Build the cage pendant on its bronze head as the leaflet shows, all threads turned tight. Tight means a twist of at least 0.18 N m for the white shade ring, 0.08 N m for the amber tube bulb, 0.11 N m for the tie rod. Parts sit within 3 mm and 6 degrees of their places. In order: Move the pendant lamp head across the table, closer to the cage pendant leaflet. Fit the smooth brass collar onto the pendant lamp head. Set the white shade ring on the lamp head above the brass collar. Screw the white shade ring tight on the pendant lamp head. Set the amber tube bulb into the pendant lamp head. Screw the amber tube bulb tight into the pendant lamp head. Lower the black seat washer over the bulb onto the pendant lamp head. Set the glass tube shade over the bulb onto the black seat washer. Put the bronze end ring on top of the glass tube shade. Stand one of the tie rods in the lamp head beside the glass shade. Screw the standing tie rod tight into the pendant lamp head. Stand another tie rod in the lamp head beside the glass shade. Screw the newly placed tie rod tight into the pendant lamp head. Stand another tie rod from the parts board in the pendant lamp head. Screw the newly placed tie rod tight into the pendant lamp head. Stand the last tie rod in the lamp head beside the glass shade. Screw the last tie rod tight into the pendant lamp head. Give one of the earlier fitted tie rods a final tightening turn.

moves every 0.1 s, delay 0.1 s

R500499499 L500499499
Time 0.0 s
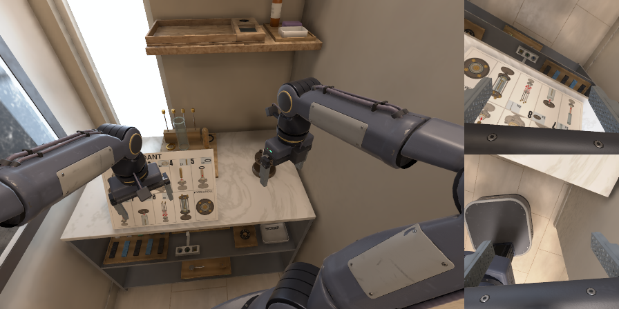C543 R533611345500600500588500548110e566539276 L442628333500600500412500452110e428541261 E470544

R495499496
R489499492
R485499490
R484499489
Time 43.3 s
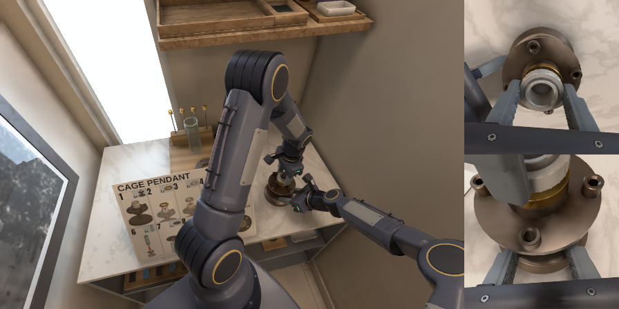C550 R553694358453570553575500566050e595604267 L548672364500600500481500598047e509551336 E554550

L499499499500559500500
L499499500500558500500
L499499500501558500500
L499499500501560500500
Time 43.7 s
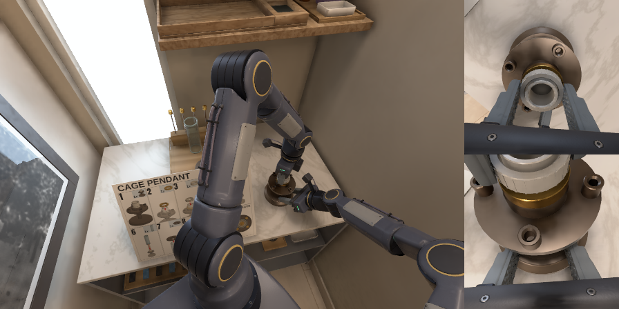C550 R553694358453570553575500566050e595604267 L548672364500600500564500577047e503553341 E554550

L499499500500558500500
L499499500500557500500
L499500500501558500500
L499500500501559500500
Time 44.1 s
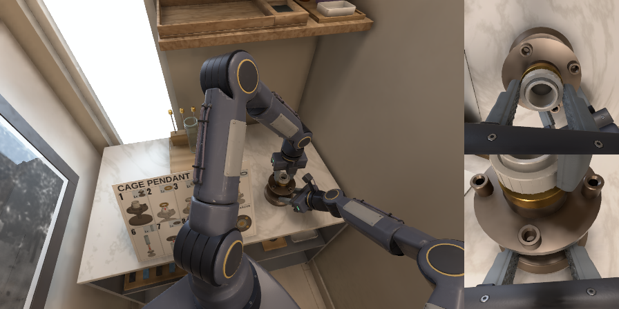C550 R553694358453570553575500566050e595604267 L548672364500600500599500487047e496557346 E554550

L499500500500559500500
L499499500500559500500
L499499500500545500500
L499499500500523500500
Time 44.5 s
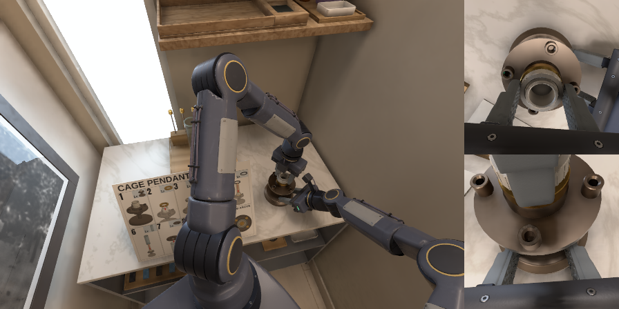C550 R553694358453570553575500566050e595604267 L548672364500600500562500421047e492560349 E554550

hold
hold
L499499500500499500508
hold
hold
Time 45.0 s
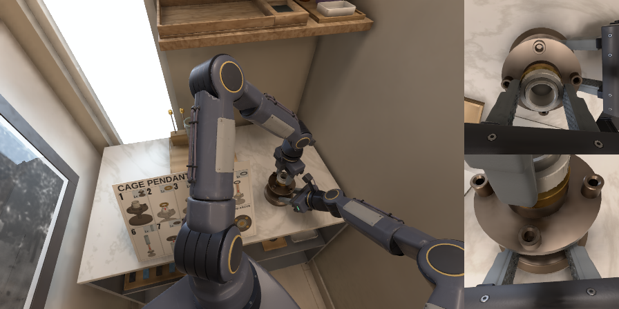C550 R553694358453570553575500566050e595604267 L548672364500600500544500410047e491561350 E554550

hold
L500500499500495500500
L501500498500474500500
L500500498500453500500
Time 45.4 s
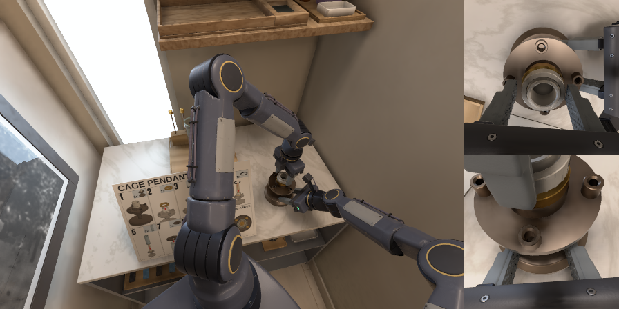C550 R553694358453570553575500566050e595604267 L548672364500600500551500414055e492560349 E554550

L500499499500443500500
L500499499500441500500
L500499499500441500500
L500499499500442500500
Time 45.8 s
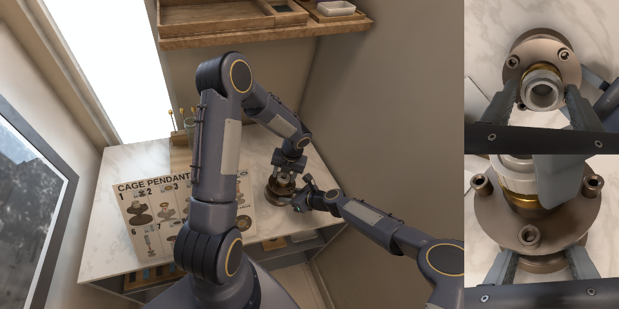C550 R553694358453570553575500566050e595604267 L548672364500600500595500470055e496557346 E554550

L500499500500441500500
L500500500500442500500
L500500499500442500500
L500499499500441500500
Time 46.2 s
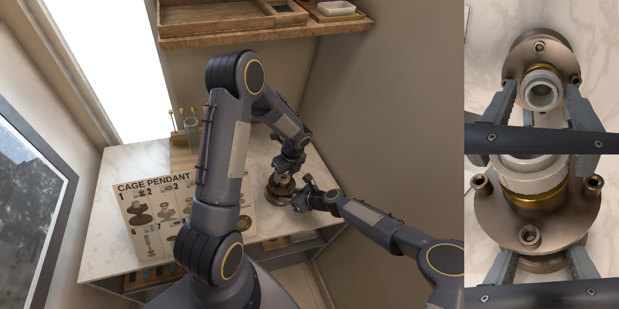C550 R553694358453570553575500566050e595604267 L548672364500600500584500555055e501554342 E554550

L499499499500441500500
L499500499500442500500
L500500499499442500500
L500499499499441500500
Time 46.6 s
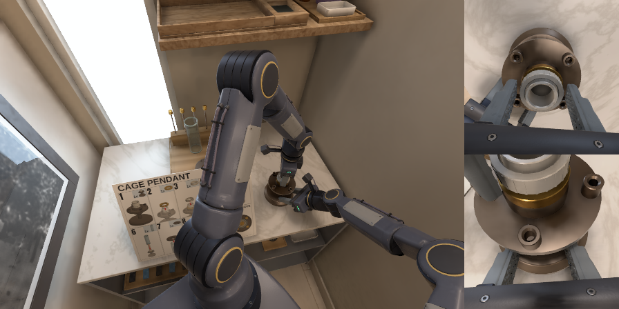C550 R553694358453570553575500566050e595604267 L548672364500600500499500600055e508551337 E554550

L500499500500441500500
L500500499500442500500
L500500499500442500500
L499499499500441500500
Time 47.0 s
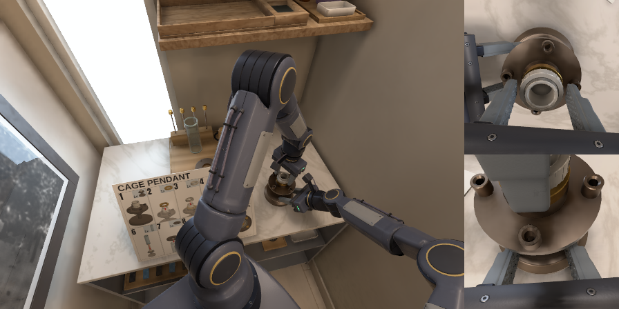C550 R553694358453570553575500566050e595604267 L548672364500600500429500571055e513550333 E554550

L499499499500442500500
L500500500500443500500
L500500500500443500500
L500500499500441500500
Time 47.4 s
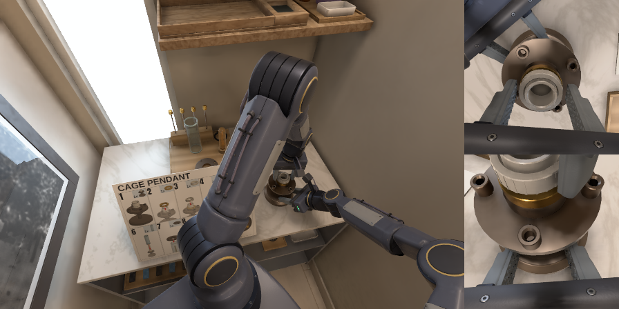C550 R553694358453570553575500566050e595604267 L548672364500600500401500490055e520549327 E554550

L499499499500442500500
L499499499500443500500
L500500500500441500500
L500500500500441500500
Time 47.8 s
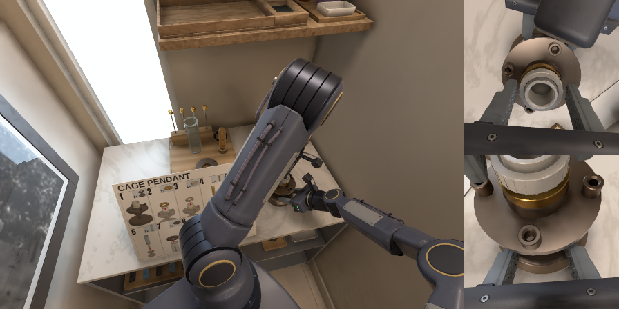C550 R553694358453570553575500566050e595604267 L548672364500600500445500416055e528550321 E554550

L500500500500441500500
L499500499500442500500
L499499499500441500500
L500499499500447500497
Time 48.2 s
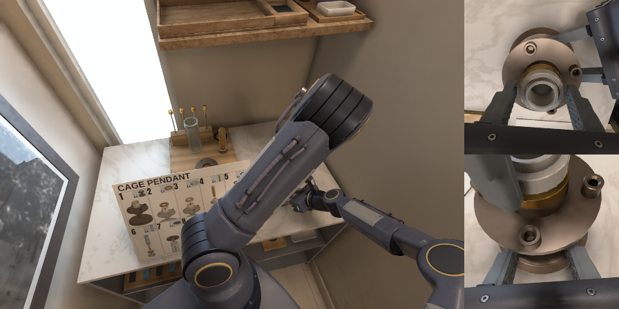C550 R553694358453570553575500566050e595604267 L548672364500600500542500409055e539554313 E554550

L500500500500467500500
L500500500500488500500
hold
L499499499500500500497
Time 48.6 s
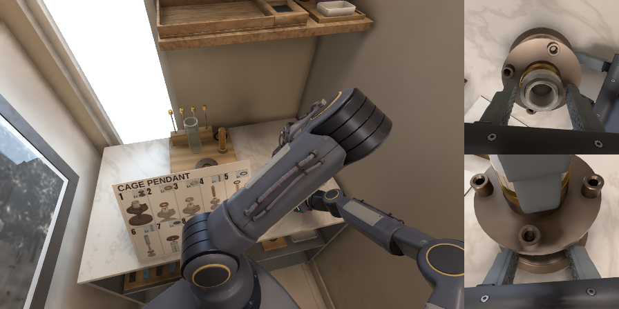C550 R553694358453570553575500566050e595604267 L548672364500600500574500433053e542556310 E554550

hold
L500500500500500500497
L500500500
L499500499500501500497
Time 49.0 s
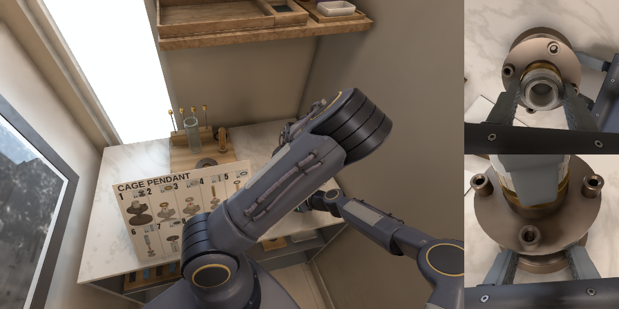C550 R553694358453570553575500566050e595604267 L548672364500600500575500433047e542556310 E554550

hold
L499499499500504500497
L499500499500524500500
L499500499500547500500
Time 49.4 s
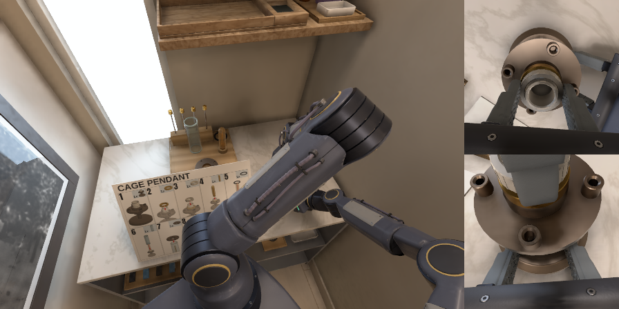C550 R553694358453570553575500566050e595604267 L548672364500600500573500431046e542556310 E554550

L499500499500557500500
L499500499500560500500
L499500499500559500500
L499500499500558500500
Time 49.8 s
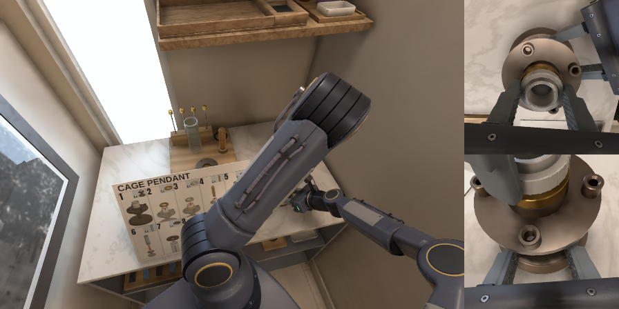C550 R553694358453570553575500566050e595604267 L548672364500600500491500400046e532551318 E554550

L499500499500558500500
L499500499500558500500
L499500499500559500500
L499500499500559500500
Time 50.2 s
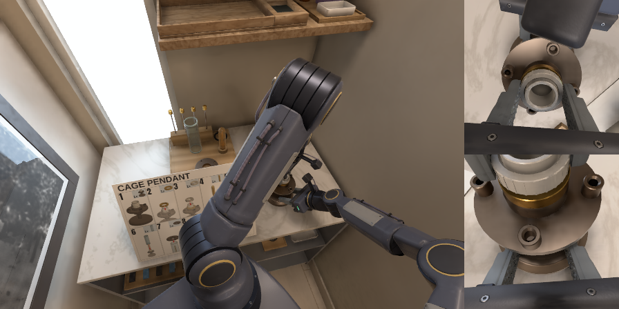C550 R553694358453570553575500566050e595604267 L548672364500600500424500435046e526550323 E554550

L499500499500559500500
L499500499500558500500
L499500499500559500500
L499500499500559500500
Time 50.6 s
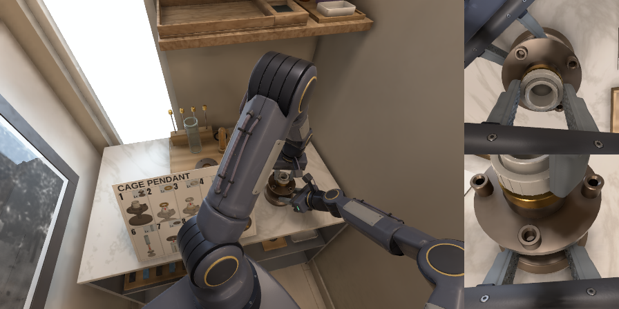C550 R553694358453570553575500566050e595604267 L548672364500600500402500518046e518550329 E554550

L499500499500559500500
L499500499500558500500
L499500499500558500500
L499500499500558500500
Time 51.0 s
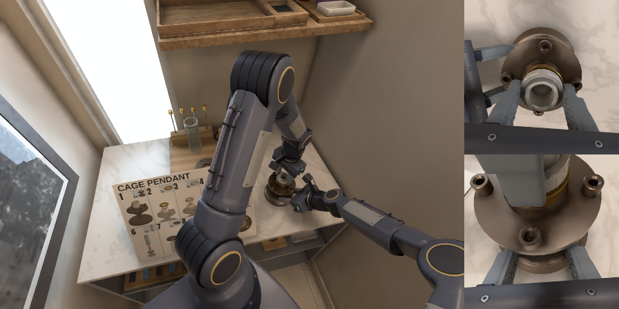C550 R553694358453570553575500566050e595604267 L548672364500600500462500592046e509551336 E554550

L499500499500559500500
L499500499500559500500
L499500499500560500500
L499499499501559500500
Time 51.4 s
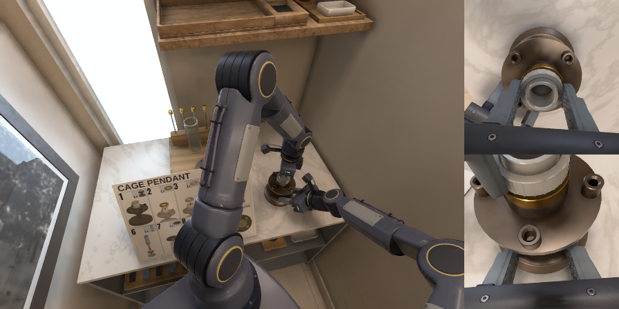C550 R553694358453570553575500566050e595604267 L548672364500600500548500588046e503553341 E554550

L499499499501558500500
L499500499500558500500
L499500499500559500500
L499500499500560500500
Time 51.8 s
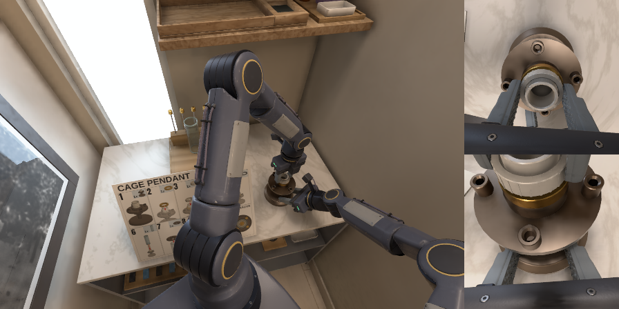C550 R553694358453570553575500566050e595604267 L548672364500600500596500530046e499556344 E554550

L499500499500558500500
L499500499501559500500
L499500499501559500500
L499500499500554500500
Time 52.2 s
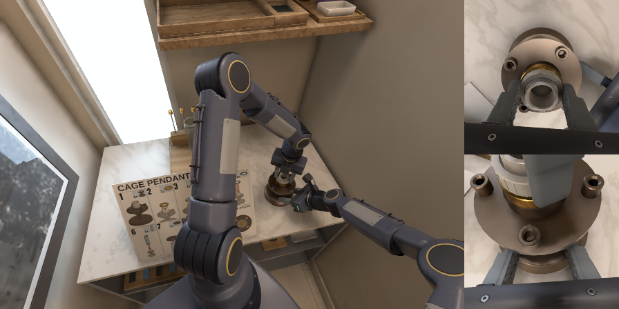C550 R553694358453570553575500566050e595604267 L548672364500600500582500443046e494559348 E554550

L499499499500535500500
hold
hold
hold
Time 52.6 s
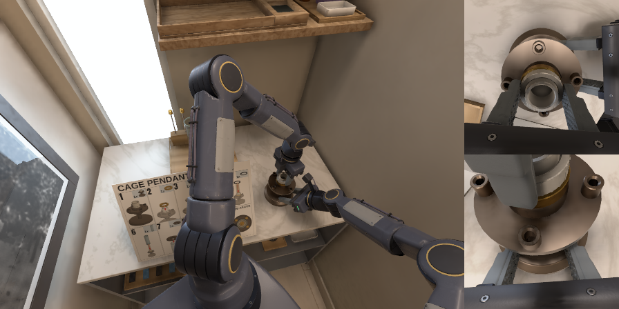C550 R553694358453570553575500566050e595604267 L548673364501600500543500409046e491561350 E554550

L499499499500499501509
hold
hold
hold
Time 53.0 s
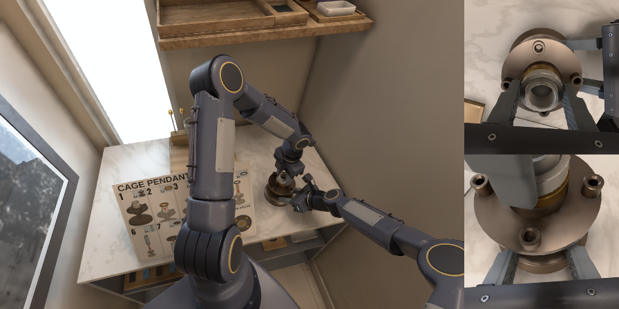C550 R553694358453570553575500566050e595604267 L548673364500600500543500409047e491561350 E554550

R500507498
L501500499500500500500
L501500500500487500500
L500499499500463500500
L500499499500447500500
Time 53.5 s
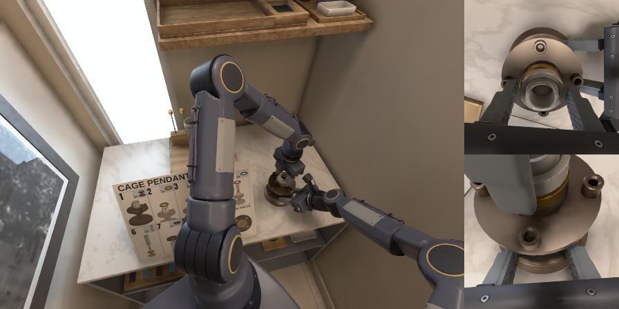C550 R553694358453570553575500566050e595604267 L548673364500600500556500417055e493560349 E554550

L500499499500441500500
L500499499500441500500
L500500499500441500500
L500500499500441500500
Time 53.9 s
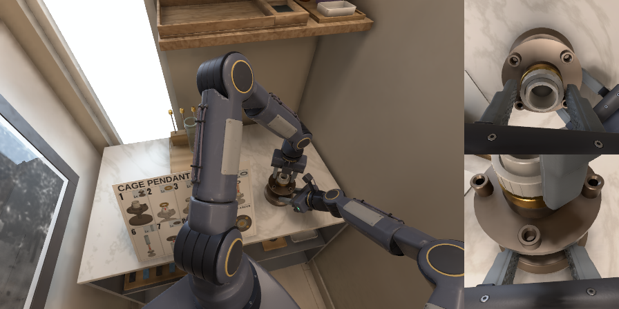C550 R553694358453570553575500566050e595604267 L548672364500600500598500479055e496557346 E554550

L500499499500441500500
L500499499500442500500
L499499499500442500500
L499499500500442500500
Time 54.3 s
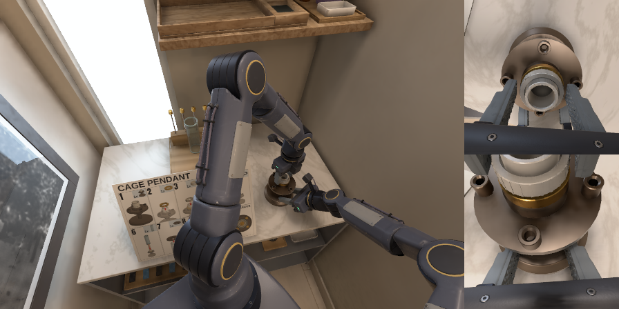C550 R553694358453570554575500566050e595604267 L548673364500600500577500564055e502554342 E554550

L500499500500441500500
L501500499500442500500
L500500499500442500500
L499499499500442500500
